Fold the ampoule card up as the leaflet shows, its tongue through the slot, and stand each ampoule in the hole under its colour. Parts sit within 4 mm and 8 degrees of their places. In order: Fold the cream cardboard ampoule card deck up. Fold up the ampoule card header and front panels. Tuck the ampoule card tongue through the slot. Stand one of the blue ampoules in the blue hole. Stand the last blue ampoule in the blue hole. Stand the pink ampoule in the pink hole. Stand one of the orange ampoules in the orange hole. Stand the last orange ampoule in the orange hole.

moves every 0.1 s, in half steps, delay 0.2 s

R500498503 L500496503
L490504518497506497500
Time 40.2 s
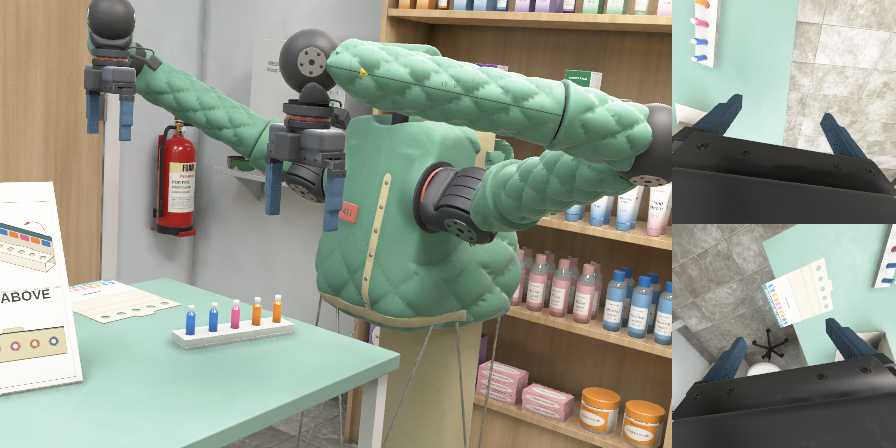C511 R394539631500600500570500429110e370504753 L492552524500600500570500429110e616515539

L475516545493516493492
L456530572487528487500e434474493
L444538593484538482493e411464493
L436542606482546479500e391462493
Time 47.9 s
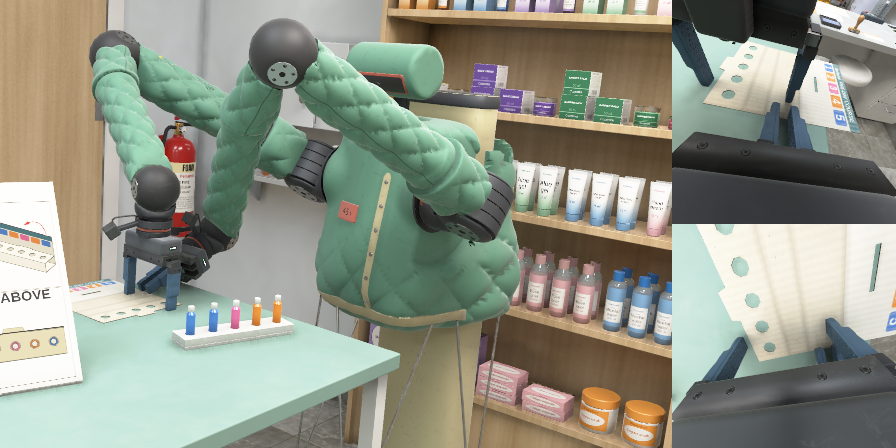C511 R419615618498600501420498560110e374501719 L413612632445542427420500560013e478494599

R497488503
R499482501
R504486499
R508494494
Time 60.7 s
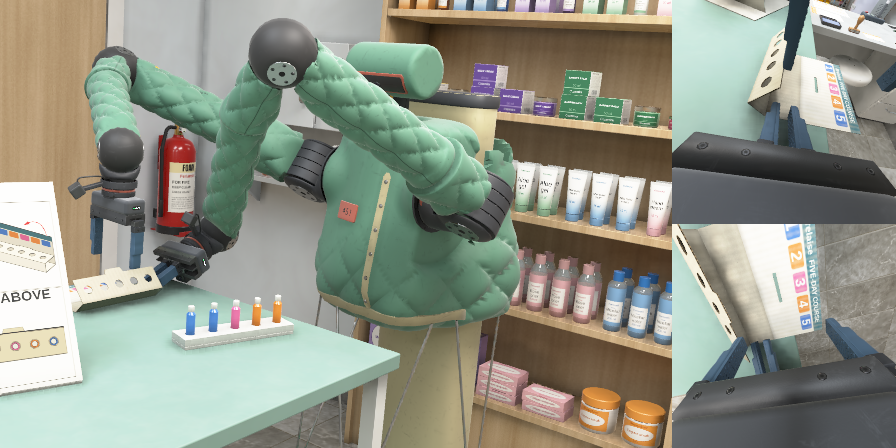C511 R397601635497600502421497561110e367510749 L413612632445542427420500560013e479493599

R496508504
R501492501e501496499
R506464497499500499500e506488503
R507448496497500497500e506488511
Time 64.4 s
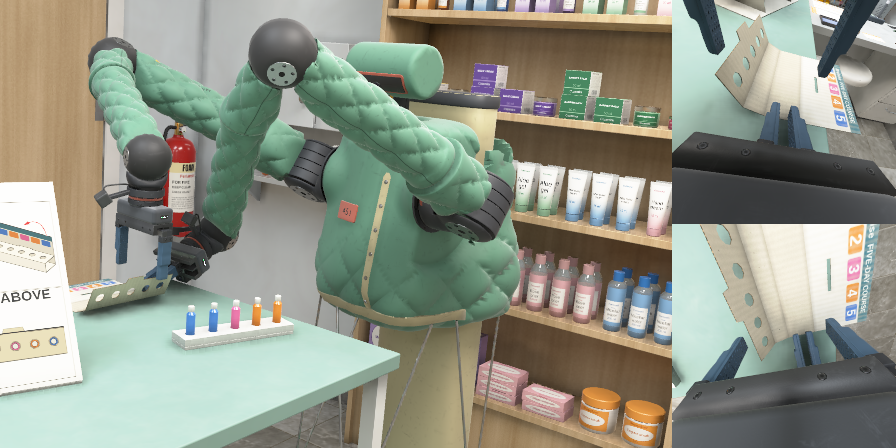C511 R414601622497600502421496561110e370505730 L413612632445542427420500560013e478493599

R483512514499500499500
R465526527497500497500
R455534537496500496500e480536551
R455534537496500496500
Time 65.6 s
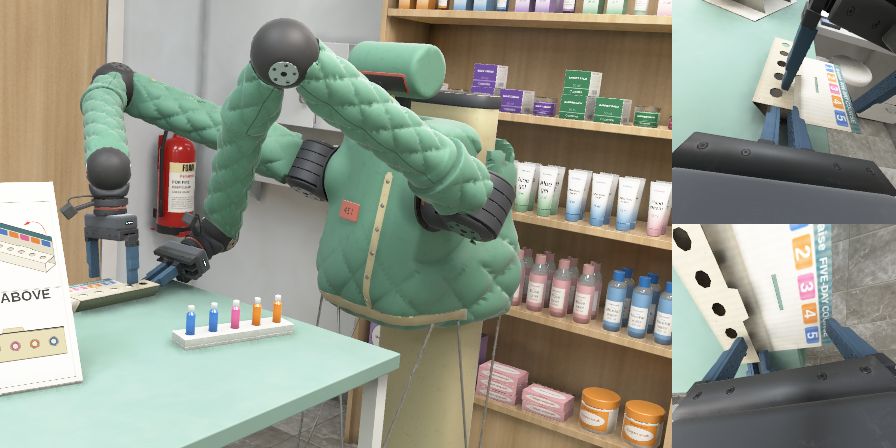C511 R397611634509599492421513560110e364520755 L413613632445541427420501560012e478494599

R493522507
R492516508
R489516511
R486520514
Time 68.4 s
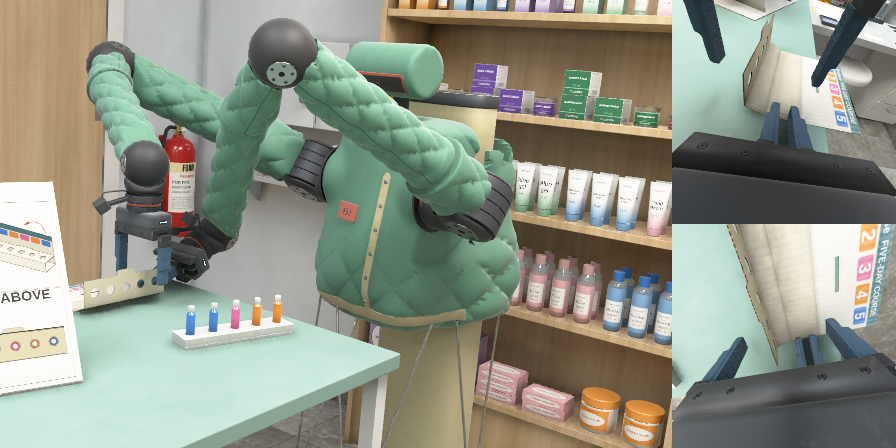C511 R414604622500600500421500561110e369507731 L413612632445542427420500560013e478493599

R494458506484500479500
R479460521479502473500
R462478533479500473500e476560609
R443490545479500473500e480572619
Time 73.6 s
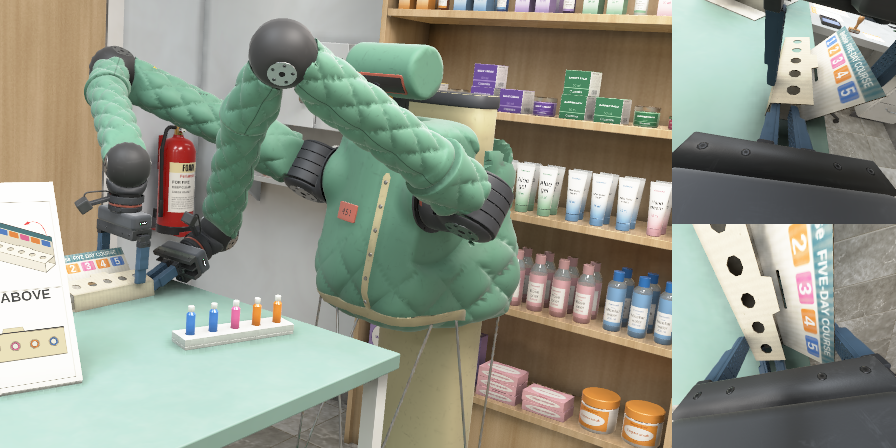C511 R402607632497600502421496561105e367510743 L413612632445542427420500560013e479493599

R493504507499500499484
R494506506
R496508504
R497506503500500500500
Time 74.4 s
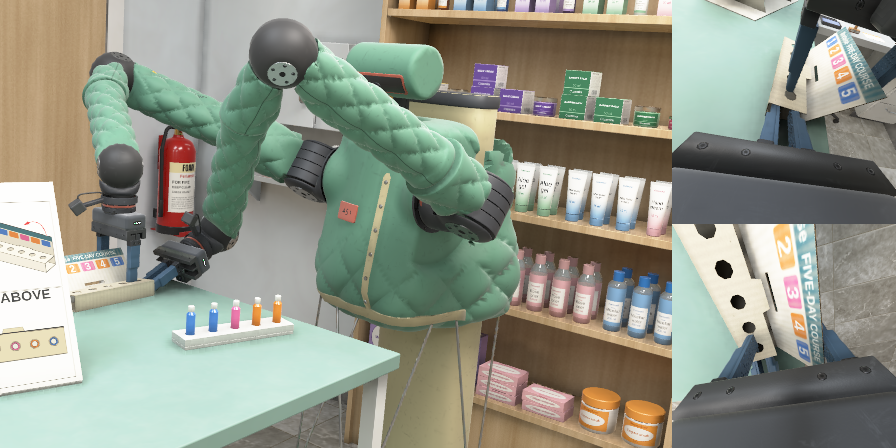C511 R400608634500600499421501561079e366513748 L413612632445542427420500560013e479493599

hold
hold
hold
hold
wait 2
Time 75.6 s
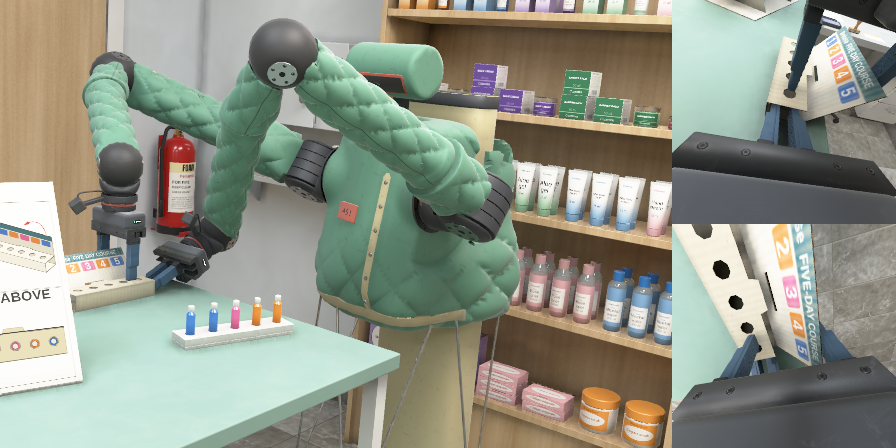C511 R399607634500600500421500561076e366513748 L413612632445542427420500560013e479493599

hold
R504498499500500500487
R507500496500500500478
R508500494
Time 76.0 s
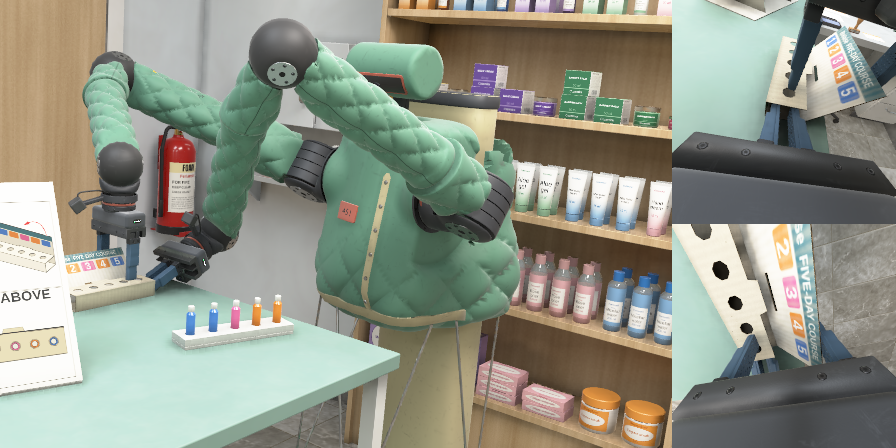C511 R399607634500600500421500561076e366513748 L413612632445542427420500560013e479493599

R510500493500500500482
R510498493
R511498494500500500489
R511498494501500501500
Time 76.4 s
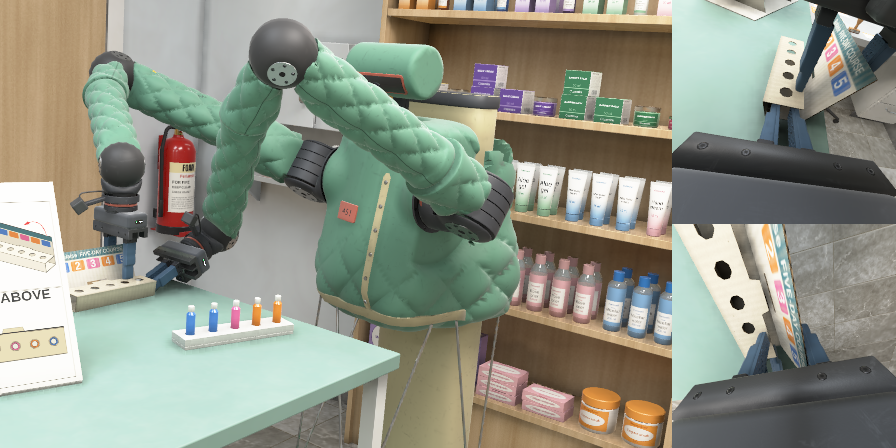C511 R401607633500600500421500561044e366513747 L413612632445542427420500560013e479493599

R510498493501500504488
R511498492503500506500
R513498493504500504489
R510500493503500503500e501494482
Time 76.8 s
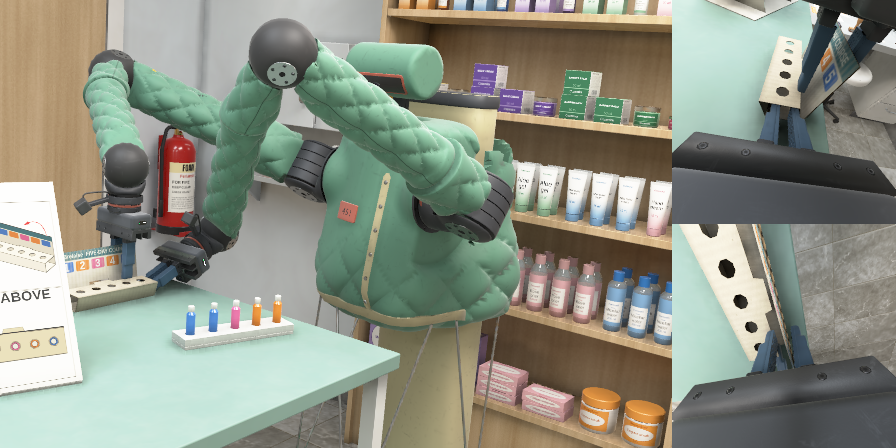C511 R403607631499600500421499561021e366512745 L413612632445542427420500560013e479493599

R506502497e501498487
hold
hold
hold
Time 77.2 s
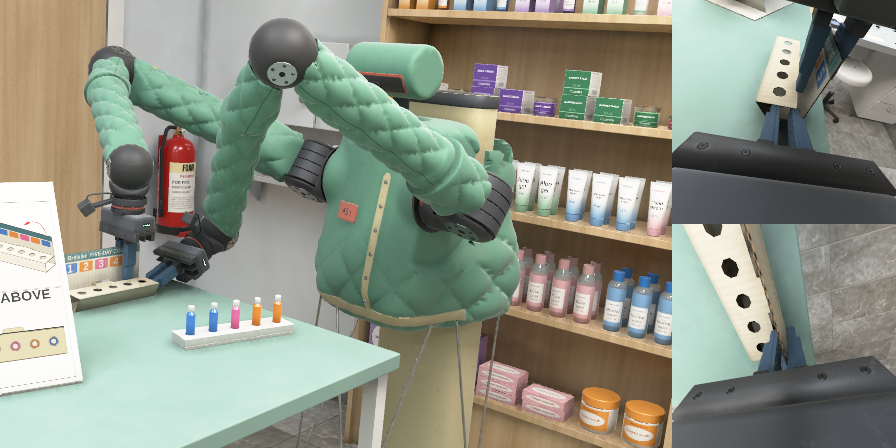C511 R404608630497600502421496561010e367510741 L413612632445542427420500560013e479493599

R504500499500500500503
R504500499500500500503
R501500499500500500503
R501498499500500500495
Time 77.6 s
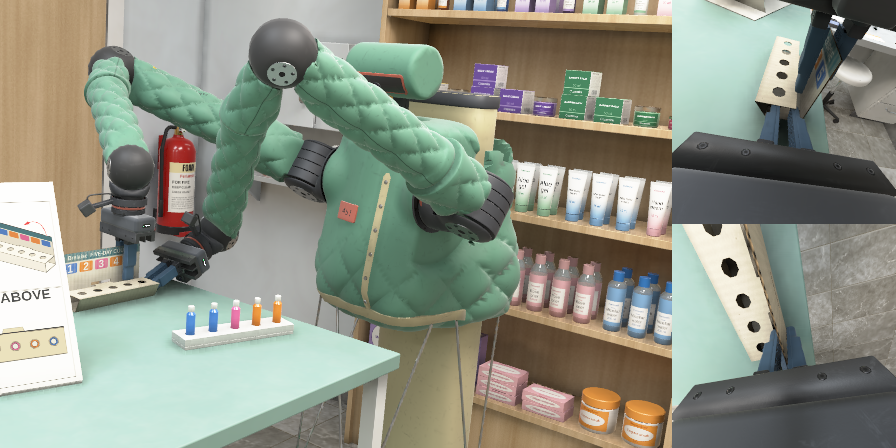C511 R404608630497600502421497561011e367510741 L413612632445542427420500560013e479493599

hold
hold
hold
R501490501500500500511
R499482501500500500540
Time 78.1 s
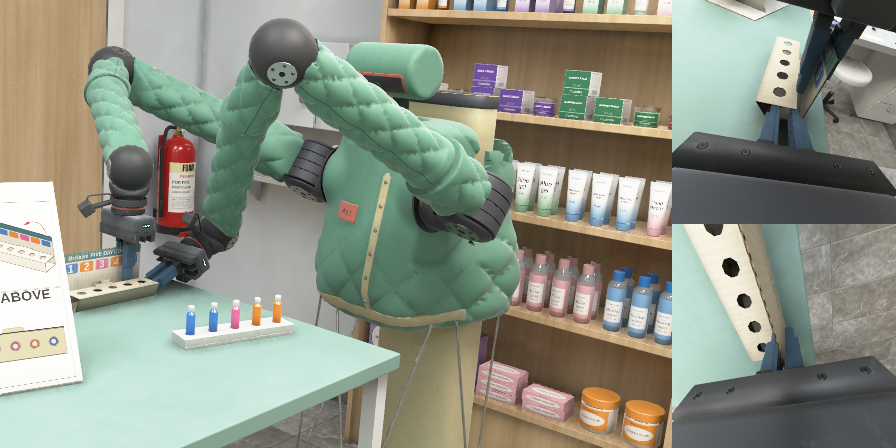C511 R404608630497600502421497561005e367510741 L413612632445542427420500560013e479493599

R499470501499500499540
R501462501497500497540
R507460496497500497540
R516466490497500497540
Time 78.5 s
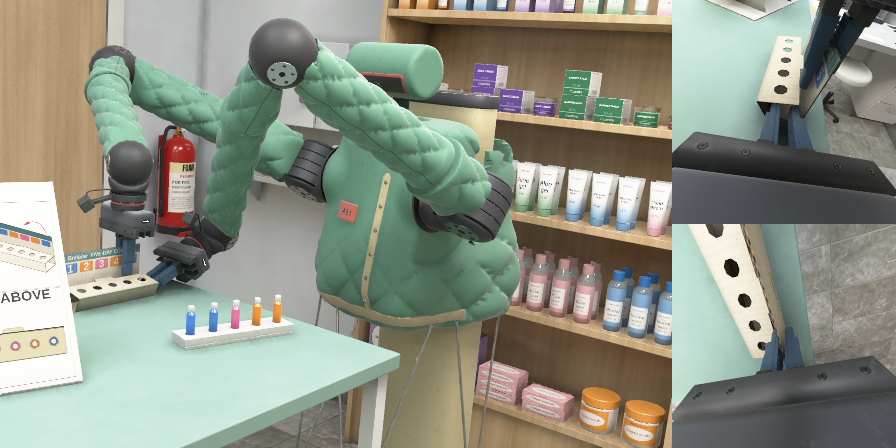C511 R404605630498600501421498561005e368509743 L413612632445542427420500560013e479493599

R523482483499500499540
R524502482500500500540e503496469
R521526484500500500540e499506467
R514542489500500500526e493518473
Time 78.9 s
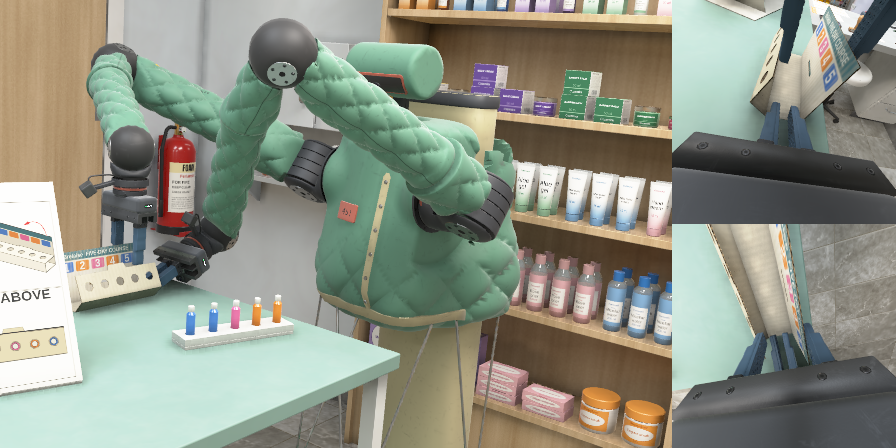C511 R405599629500600499421500561051e368508743 L413612632445542427420500560013e479493599

R507550496e490526479
R503548500e492524480
R499540504
hold
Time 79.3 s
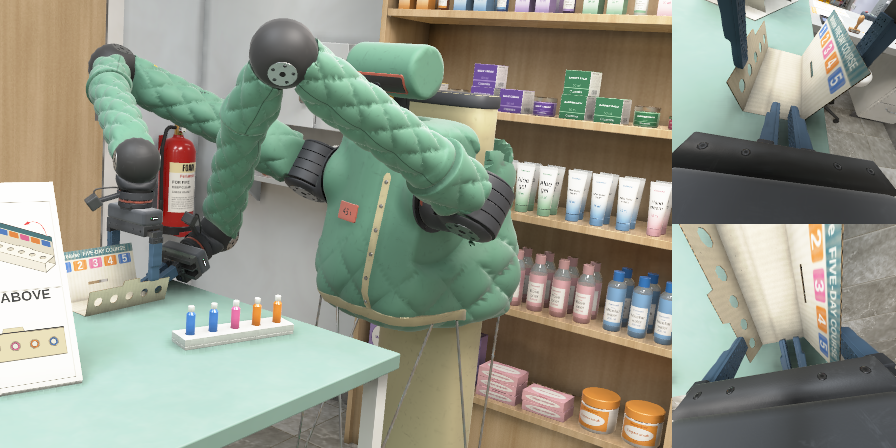C511 R409604626501600499421501561110e368509738 L413612632445542427420500560013e478493599

hold
hold
hold
hold
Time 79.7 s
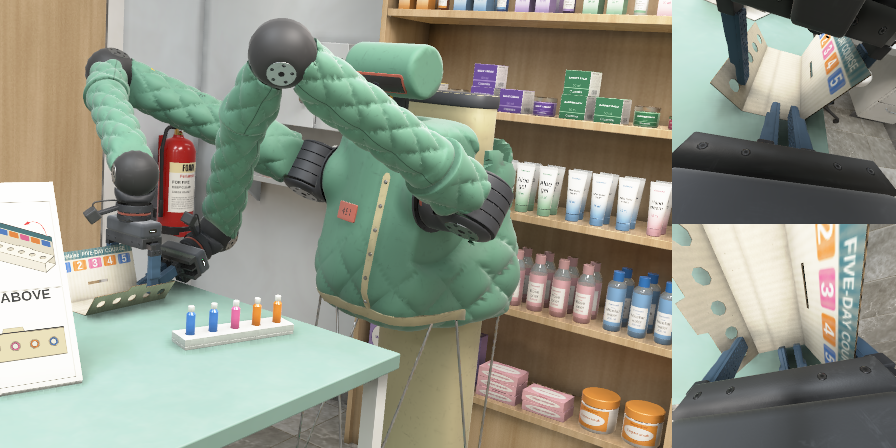C511 R409610626500600499421501561110e367511737 L413612632445542427420500560013e478493599

R500476500
R499452501
R501440501
R501440501
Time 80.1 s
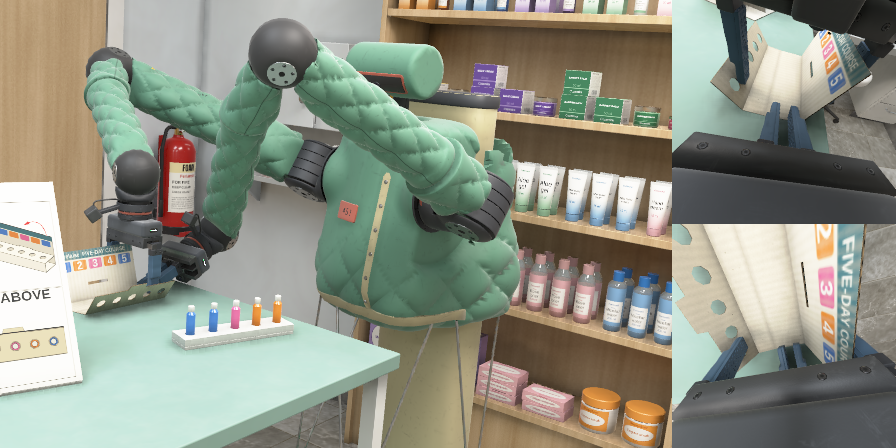C511 R409608626500600500421500561110e367510737 L413612632445542427420500560013e478493599

R504454499
R503468497e506488500
R504482496
hold
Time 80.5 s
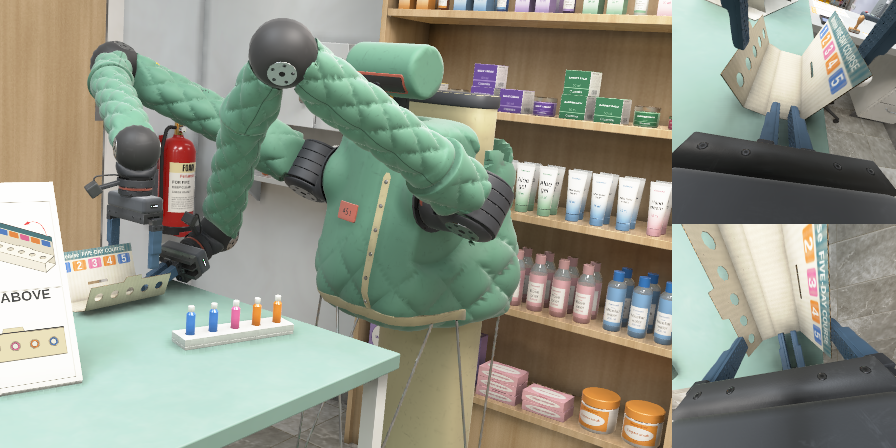C511 R409597627500600499421500561110e369507741 L413612632445542427420500560013e478493599

R504498499
hold
hold
hold
R514498489
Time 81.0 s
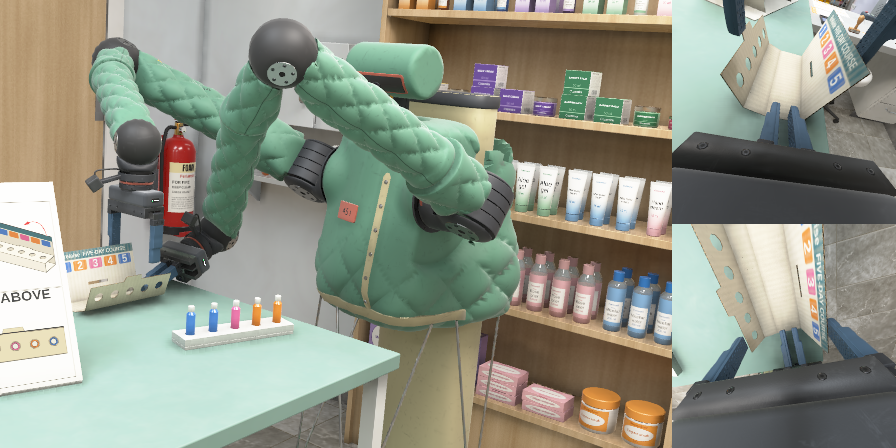C511 R409595626500600500421500561110e370505740 L413612632445542427420500560013e479493599

R525500480
R528514480
R520530486
R510544493501500501500
R503548500503500503500e496518473
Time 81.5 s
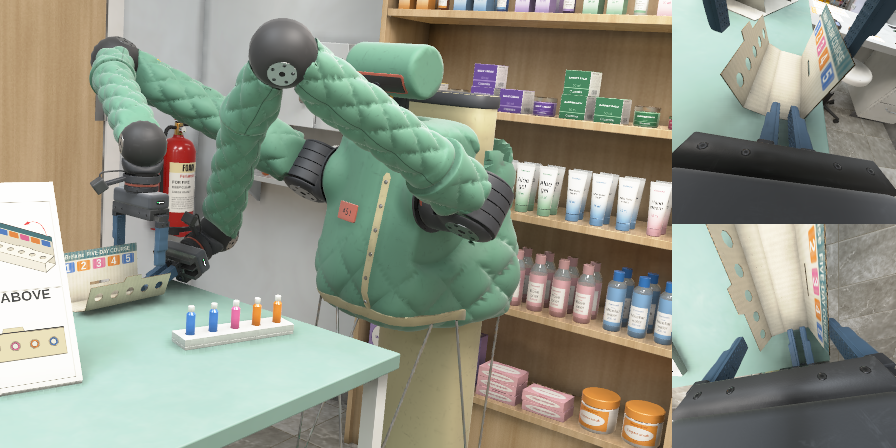C511 R413596623500600500421500561110e370504736 L413612632445542427420500560013e479493599

R499548504506500506500e499512470
R496540504506500508500
R499522501504500507500
hold
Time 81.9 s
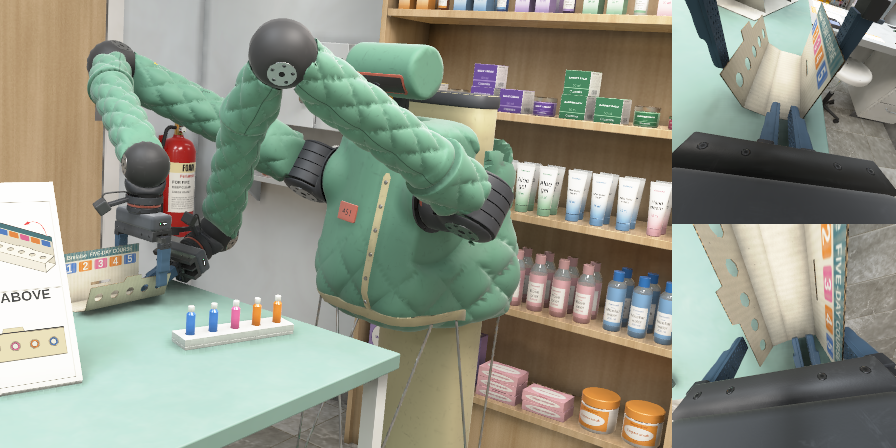C511 R413606623498600502421497561110e370507730 L413612632445542427420500560013e479493599

hold
R501498501
R501500501501500501500
R496508504506500508500
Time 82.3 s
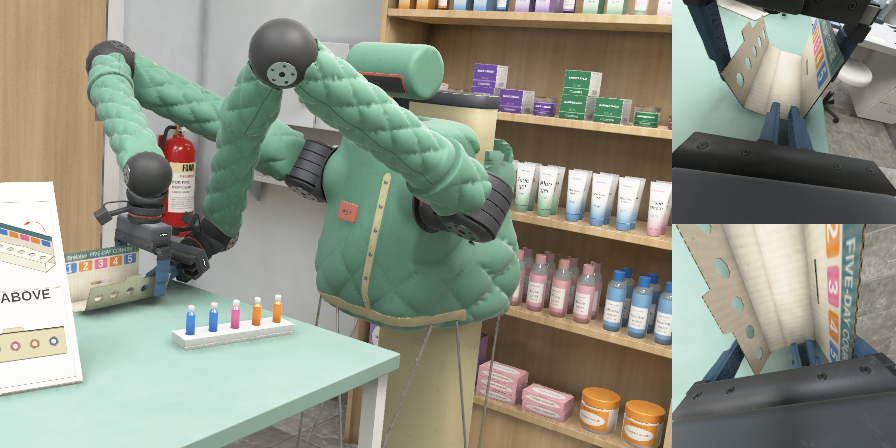C511 R413609623495600504421494561110e370507728 L413612632445542427420500560013e478493599

R490514507511500514500
R483510514508500511500
R477500520
R477490520
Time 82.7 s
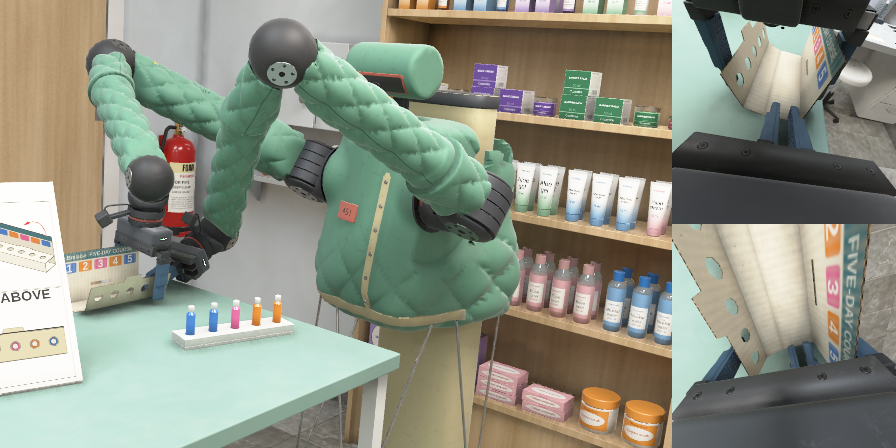C511 R412611624490599508421487560110e371506725 L413612632445542427420500560013e479493599

R483484514
R487482510500500500500
R487486510499500499500e496502521
R486490511496500496500e494506528
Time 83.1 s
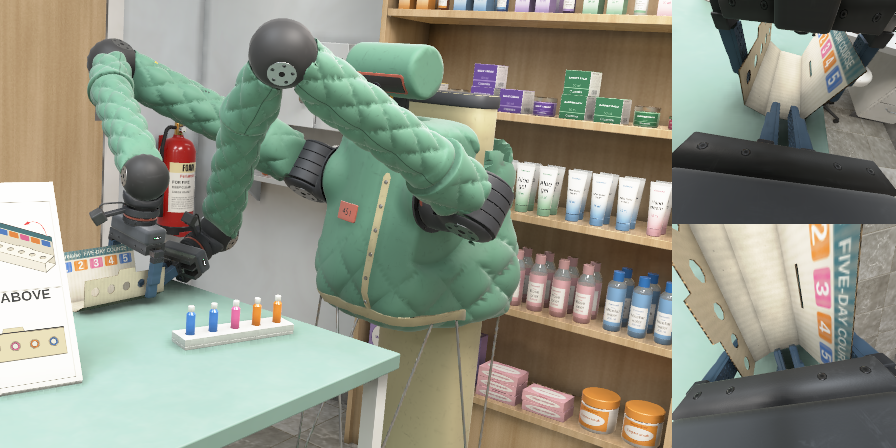C511 R408610627488599509422485560110e370506730 L413612632445542427420500560013e478493599

R483492514496500493500
R483494514496500493500
R484496513494500494492
R496490504494500494500
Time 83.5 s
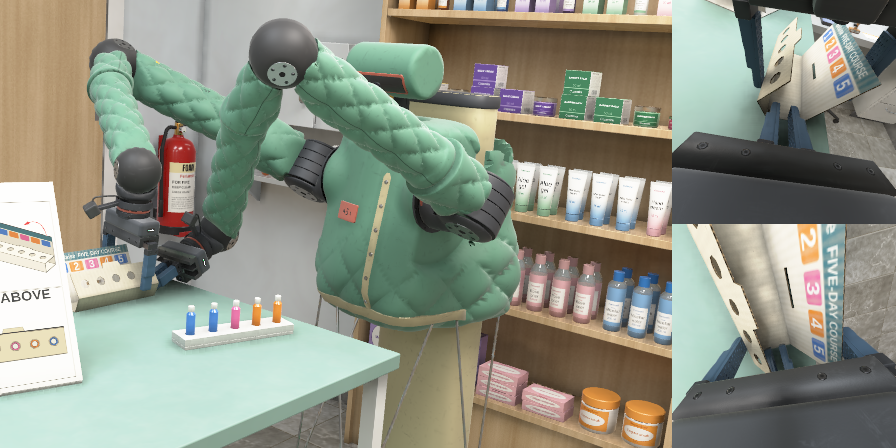C511 R404608630492599506421490561110e369506736 L413612632445542427420500560013e478493599

R503484500496500493482
R504484499494500492500
R499490501493500493477
R497498503493500493500
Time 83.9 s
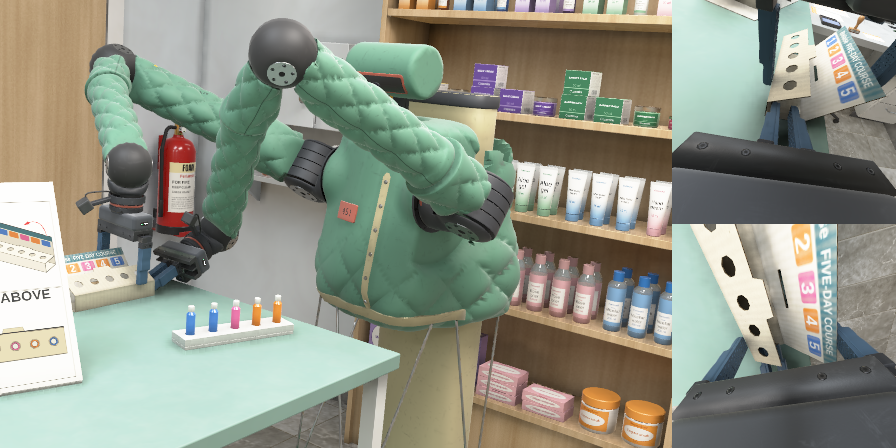C511 R402606631497600503421496561110e368509742 L413612632445542427420500560013e479493599

R497504503496500493476
R500510503496500493500
R501512501
R503508500
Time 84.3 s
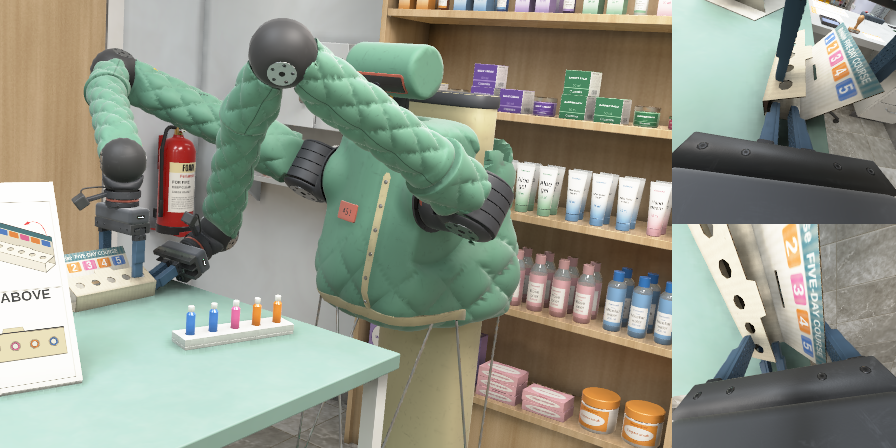C511 R402605632501600498421502561088e366512747 L413612632445542427420500560013e478493599

R503504500
R501502499
R501500499500500500500
hold
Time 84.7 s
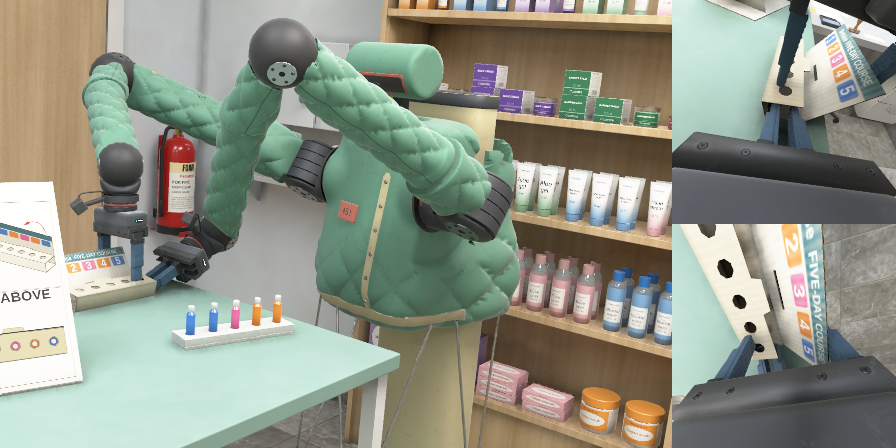C511 R402607632504600497421505561086e366513748 L413612632445542427420500560013e479493599

hold
R503500500500500500493
hold
hold
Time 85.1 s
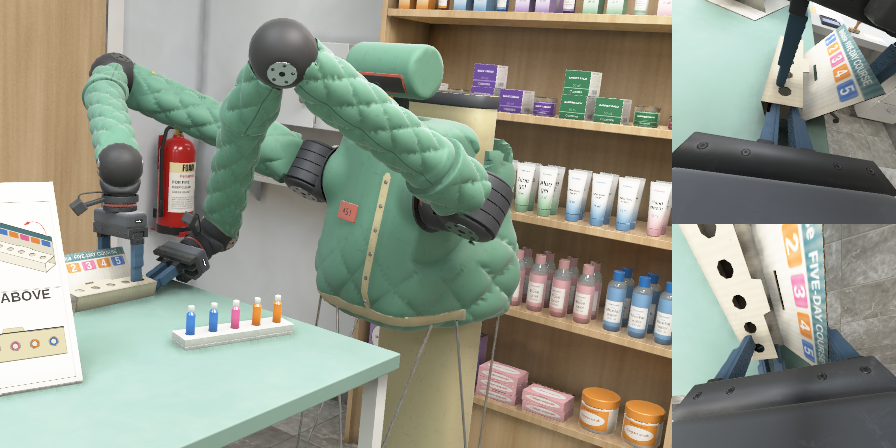C511 R402608632504600497421505561086e366514748 L413612632445542427420500560013e479493599

hold
R500500500500500500492
hold
hold
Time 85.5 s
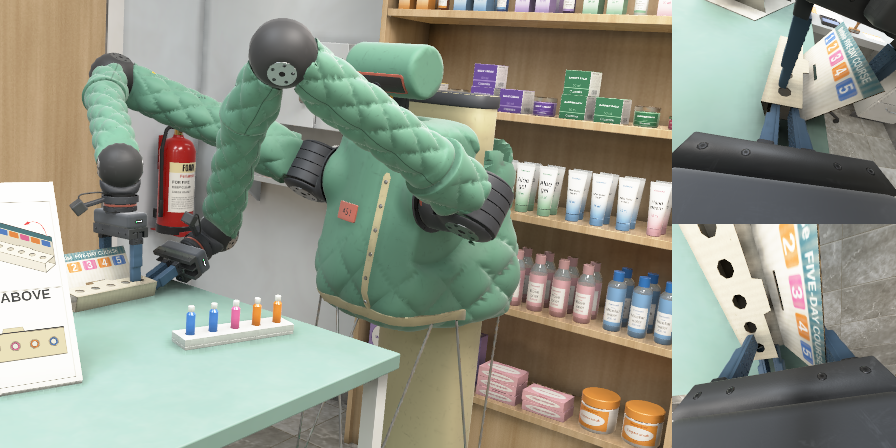C511 R402608632504600496421506561079e366514749 L413612632445542427420500560013e479493599

R503498500
hold
hold
R504498499501500501490
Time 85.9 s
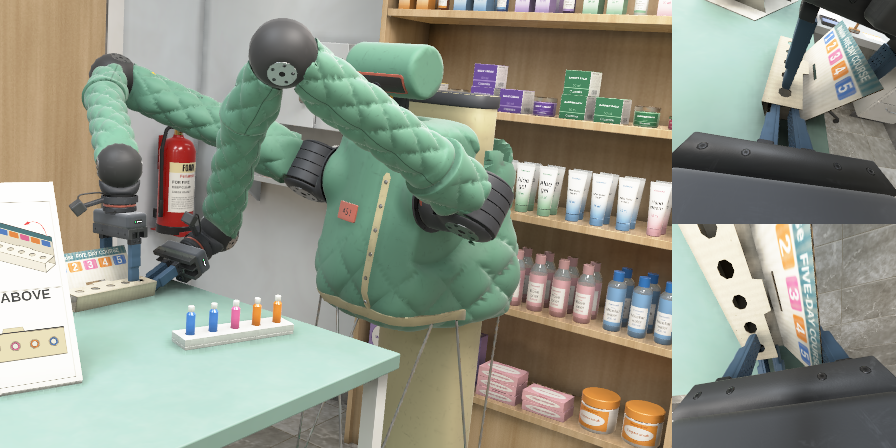C511 R401608632505600496421506561071e366514749 L413612632445542427420500560013e479493599

R506498497501500501483
R507498496
R508498494500500500493
R508498494
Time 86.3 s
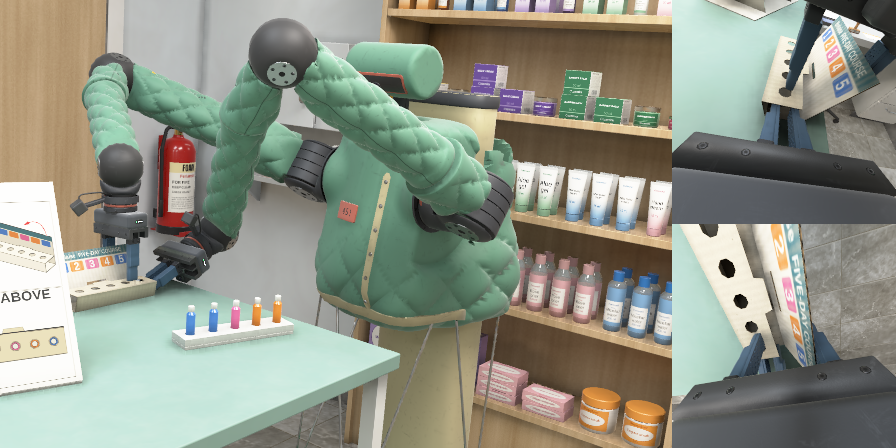C511 R402608632504600497421505561054e366514748 L413612632445542427420500560013e479493599

R508498494500500500497
R508498494
R508500494
hold
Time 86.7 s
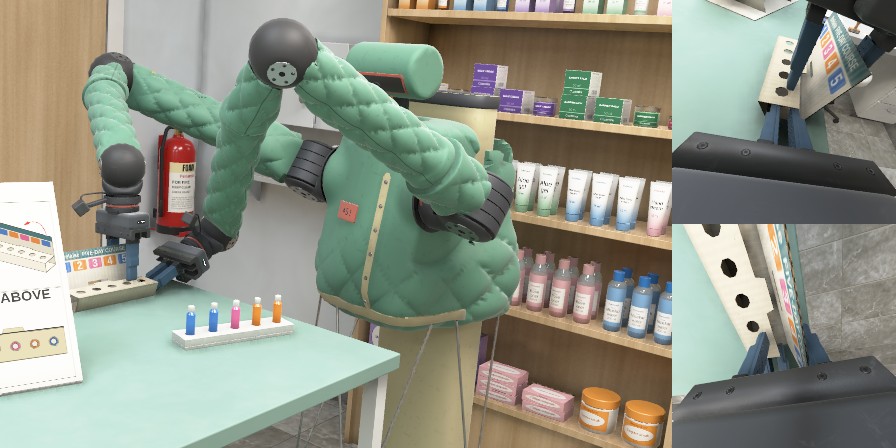C511 R403608631504600497421505561044e366513747 L413612632445542427420500560013e479493599

hold
hold
R506496497501500501513
R508494494501500504529
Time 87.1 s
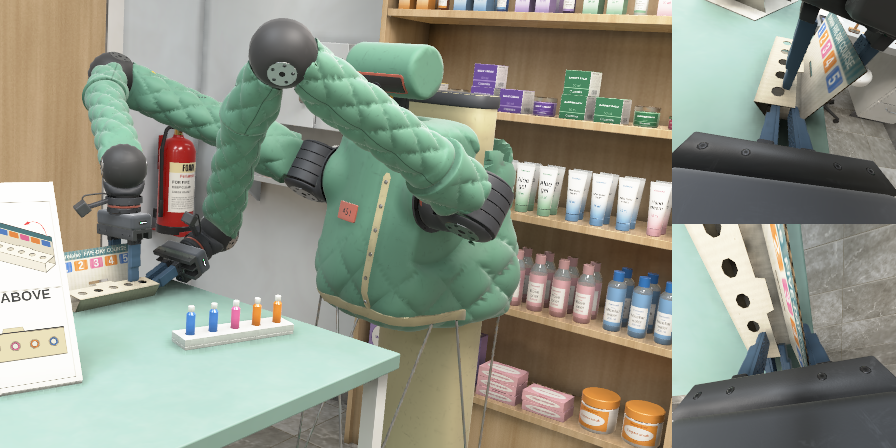C511 R404608630504600497421505561044e366513746 L413612632445542427420500560013e479493599

R514490492504500507500
R517490489506500508540e508480466
R520492486506500508521e511478458
R520494483506500508520
